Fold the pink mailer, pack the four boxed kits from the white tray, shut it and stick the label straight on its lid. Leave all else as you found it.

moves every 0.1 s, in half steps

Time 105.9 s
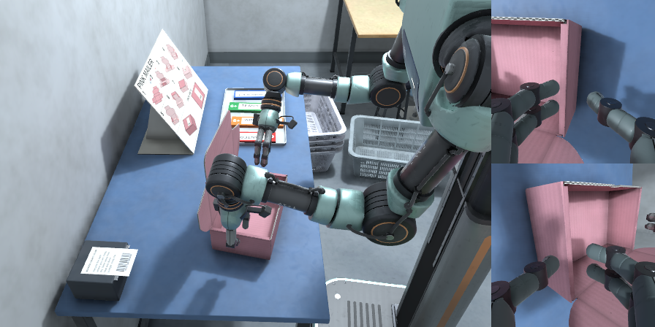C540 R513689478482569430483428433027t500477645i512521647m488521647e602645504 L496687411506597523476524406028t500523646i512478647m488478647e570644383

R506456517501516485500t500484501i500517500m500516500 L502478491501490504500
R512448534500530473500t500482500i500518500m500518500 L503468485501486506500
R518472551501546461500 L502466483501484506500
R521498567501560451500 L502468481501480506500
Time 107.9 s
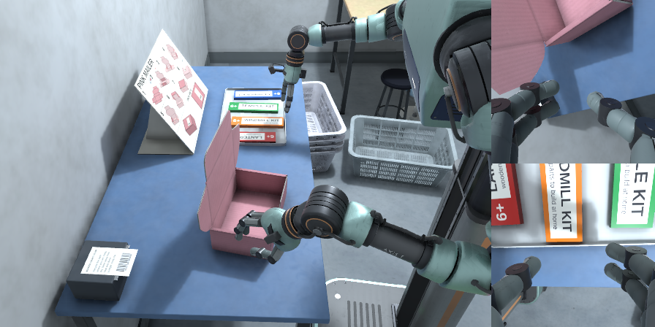C540 R538695567487599493513509599065t500458645i512541647m488540647e620617551 L503672391443574535554566447028t500523646i512478647m488478647e610637342

R530498598515592493500 L527484500531474511500
R524498581513574495500 L522486499526480508500
R513498538506536499500 L512492497513490505500
R504498507502510500500 L503498497
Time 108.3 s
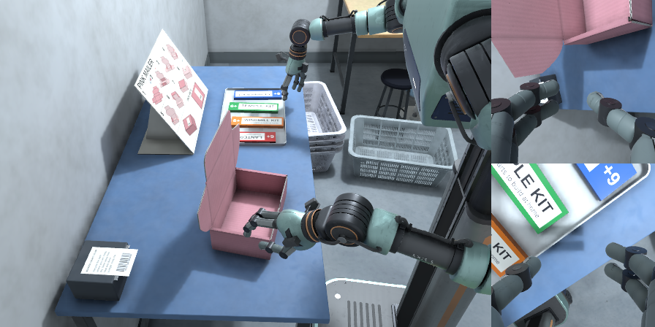C540 R543695584491599506560501580066t500458645i512541647m488540647e620614554 L507669391434564538556577468028t500523646i512478647m488478647e619631337

R500498498
hold
hold
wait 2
R501496496
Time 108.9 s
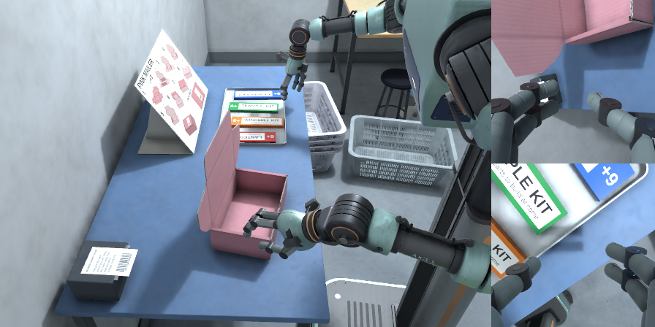C540 R543695584492599506561500580066t500458645i512541647m488540647e620614554 L507669391433564538555577468028t500523646i512478647m488478647e619631337

hold
hold
hold
B498499503
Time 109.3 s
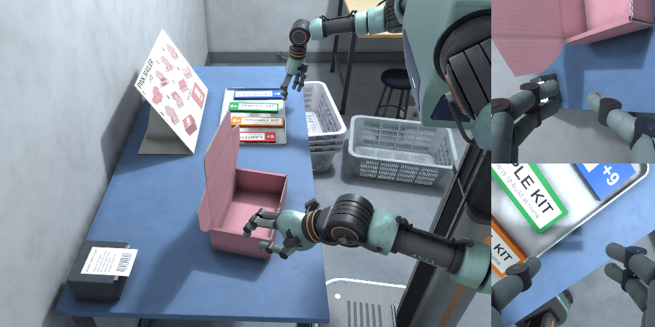C540 R543695583492599506560500580066t500458645i512541647m488540647e620614554 L507669391433564538556577468028t500523646i512478647m488478647e619631337

B493495512
B486488525
L506496501 B479481538
L509494502500500500500 B472475550
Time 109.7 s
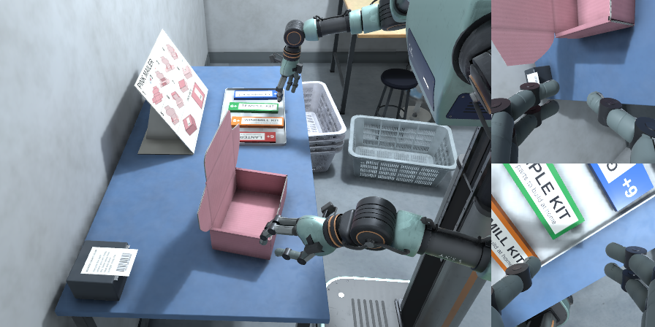C540 R537694581491599506553500585066t500458645i512541647m488540647e617613558 L518669386430564532558577473028t500523646i512478647m488478647e632631342

B467471560
L502498502 B463467569
B461464573
B460463575
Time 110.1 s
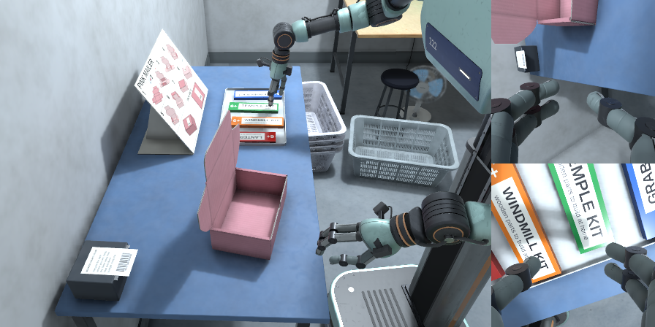C540 R526694574490599504535500594066t500458645i512541647m488540647e609614567 L547669380425564517563577486028t500523646i512478647m488478647e665631358

B461464574
B463466569
B467470562
B473475552
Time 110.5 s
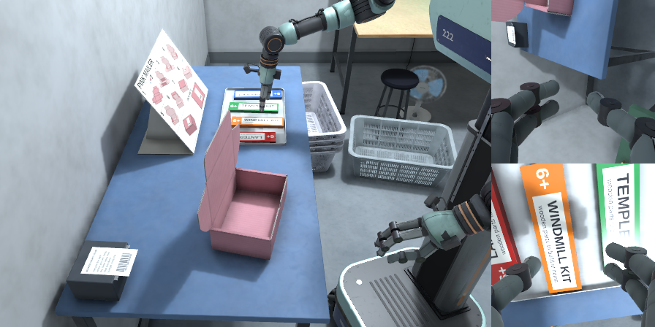C540 R516695566489599501515500599066t500458645i512541647m488540647e598614576 L576669380423564502564577498028t500523646i512478647m488478647e697631382

B478481541
B485487527
B493494513
hold
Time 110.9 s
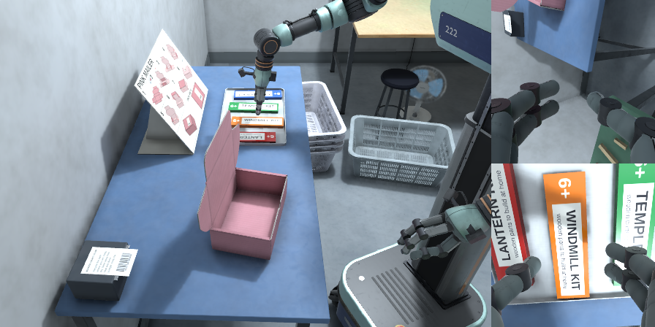C540 R513695562489599501508500600066t500458645i512541647m488540647e593614578 L586669381423564496564577503028t500523646i512478647m488478647e709631395

hold
hold
hold
hold
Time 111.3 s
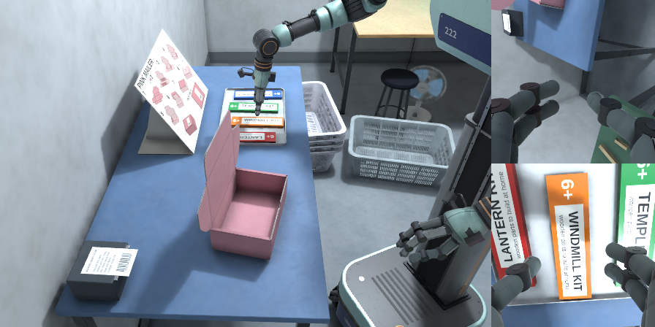C540 R512695562490599501508500600066t500458645i512541647m488540647e593614578 L585669380424564497564576503028t500523646i512478647m488478647e708631395

R502498502
hold
hold
R499526494
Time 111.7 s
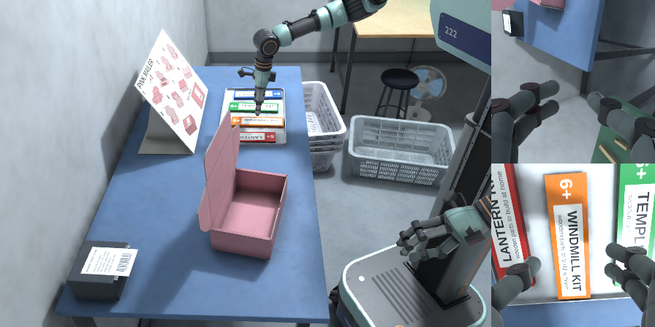C540 R512695562489599501508500600066t500458645i512541647m488540647e593614578 L585669380424564497564577503028t500523646i512478647m488478647e708631395

R496552491500498500500
R496556491
R499548494
R501538496
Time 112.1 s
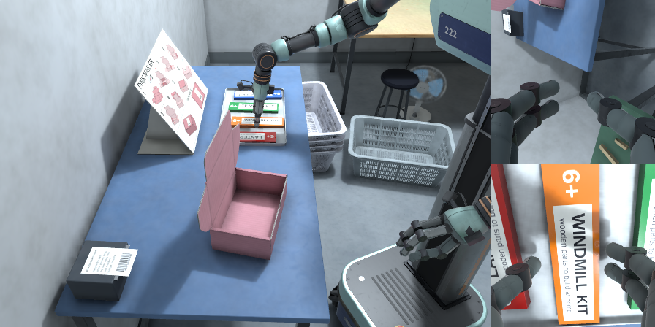C540 R511707560490599500508501600066t500458645i512541647m488540647e592623570 L585669380424564497564577503028t500523646i512478647m488478647e708631395

R502528498
R502514498
hold
Rm500501500
R502502500500500500500
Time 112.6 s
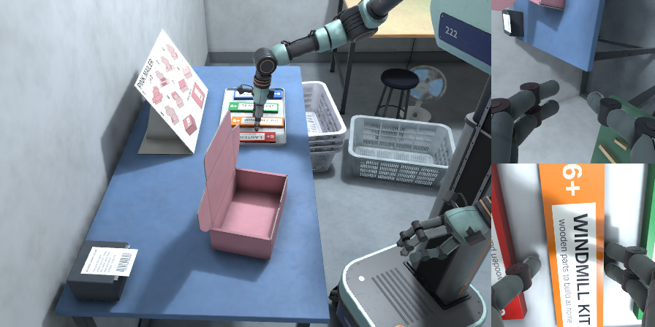C540 R511710560490599501508500600066t500458645i512541647m488540647e592625567 L585669380423564497564577503028t500523646i512478647m488478647e708631395

hold
hold
Rt500504500i500496500m500496500
Rt500512500i500488500m500488500
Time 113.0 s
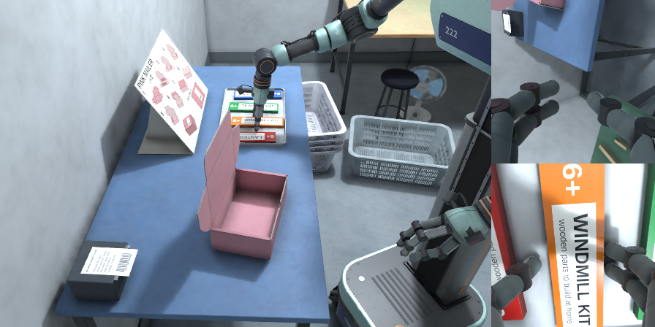C540 R511710560490599501507499600063t500460645i512539647m488540646e592625567 L585669380423564497564577503028t500523646i512478647m488478647e708631395

Rt500512500i500488500
R502500500t500510500i500490500m500488500
Rt500506499i500495499m500497500
Rt500519495i500486497m500488498
Rt500530489i500477493m500480495
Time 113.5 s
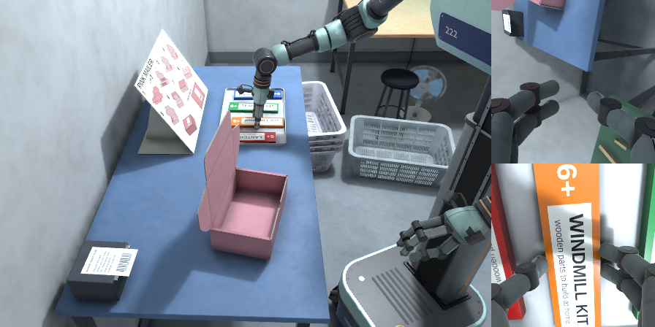C540 R511710560490599501507499600050t500467645i512533647m488534646e592625567 L585669380423564497564577503028t500523646i512478647m488478647e708631395

Rt500530489i500476493m500478495
Rt500531488i500472491m500475493
Ri500472492
R502496498
R502476498i500473492m500475494
